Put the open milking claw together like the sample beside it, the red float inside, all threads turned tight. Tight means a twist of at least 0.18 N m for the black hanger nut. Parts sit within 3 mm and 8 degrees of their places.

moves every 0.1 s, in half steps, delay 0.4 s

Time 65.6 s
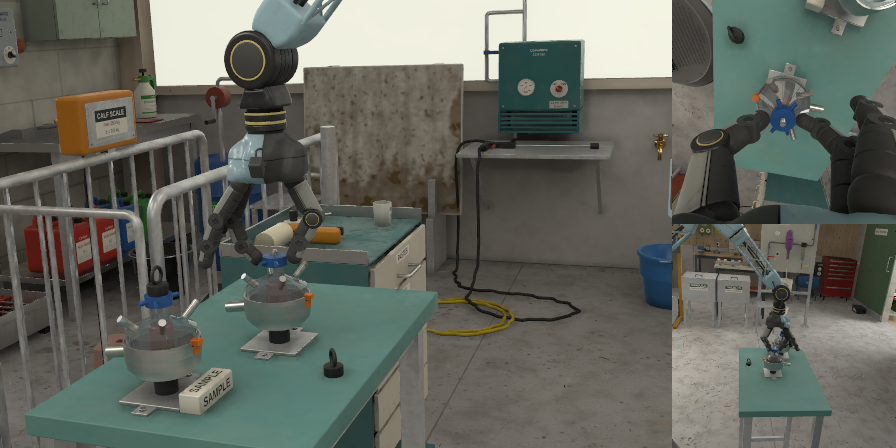C513 R473578556501600499401501514039t500467675i530597676m500529678r470607671e551429524

R507470492500496500500t500503500i500508493m500497500r500509492
R517462477500488500500t500506500m500493500
R531472454500474500500t500509500m500490500
R545498430500458500500t500511500m500490500
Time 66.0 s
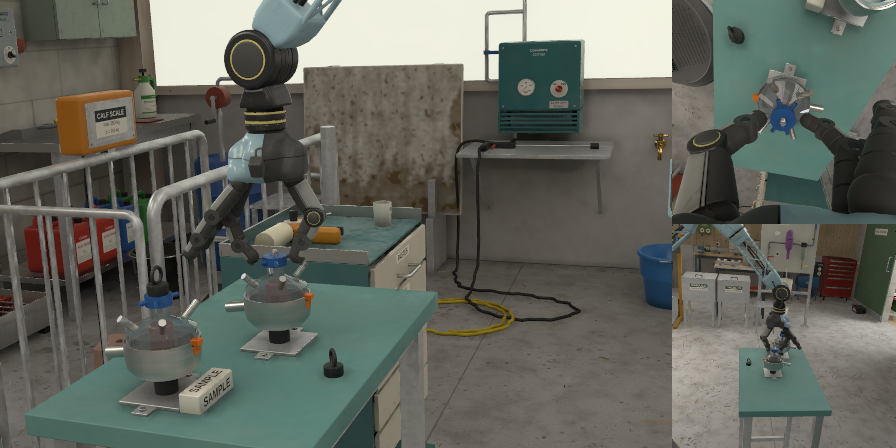C513 R473576556501600499401501514045t500464676i530620661m500533678r470619662e551428524

R553524419500450500500t500502500i500500501m500498500r500504497
R554542418500452500500t500504499i500496504m500493498r500502499
R552556422500464500500t500501500i500499500m500498500r500504497
R548568426500482500500t500504501m500498501
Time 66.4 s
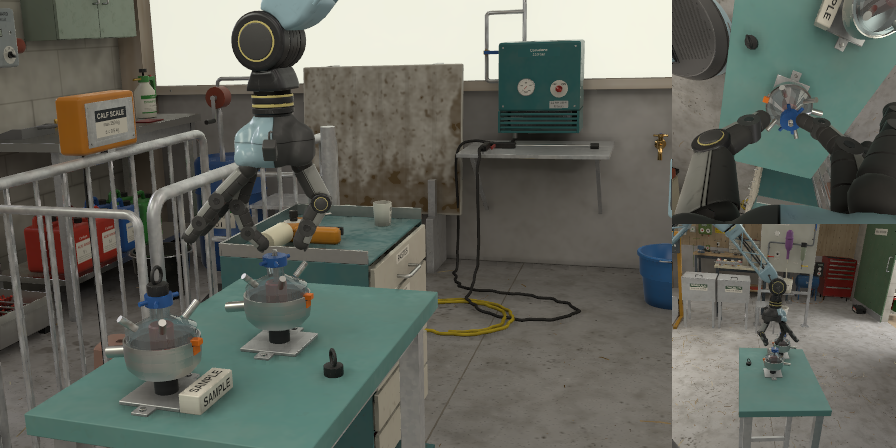C513 R479572548500600499400500497028t500472676i530625657m500524678r470621661e557422521

R541572439t500503501m500500501
R531574454500500500500t500501500m500497500r500501499
R519564473t500505498i500502498m500491497r500496504
R509546488t500501500i500505496m500500501r500501500
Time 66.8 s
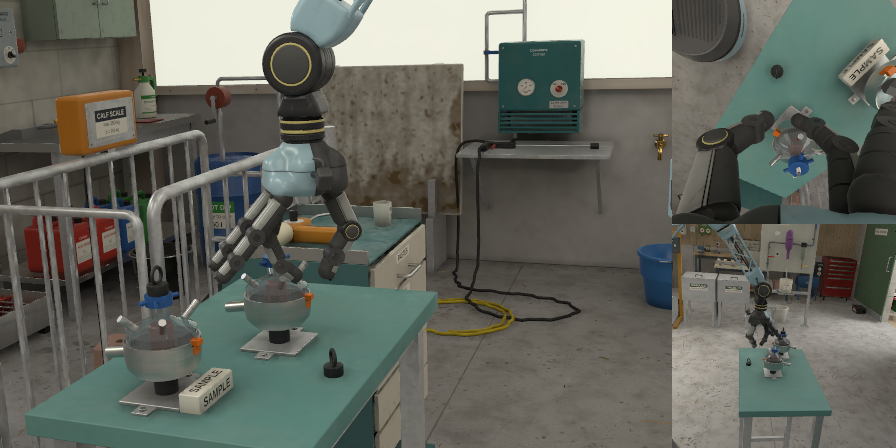C513 R489582532500600500404500472022t500475675i530621661m500520678r470624658e558421517

R502526496500500500500m500503501
R502512499i500505496
R500506500i500504496m500502500
hold
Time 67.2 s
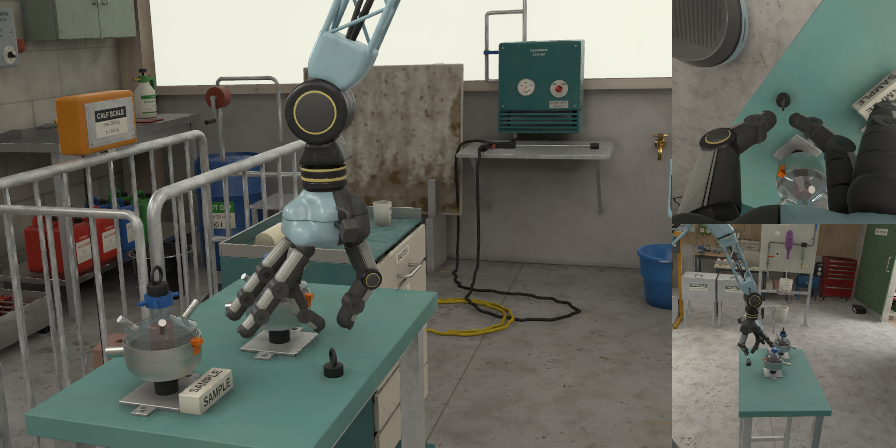C513 R494595525500600500404500472013t500479675i530619662m500515677r470623658e551426515

hold
Ri500501499
hold
R500500500
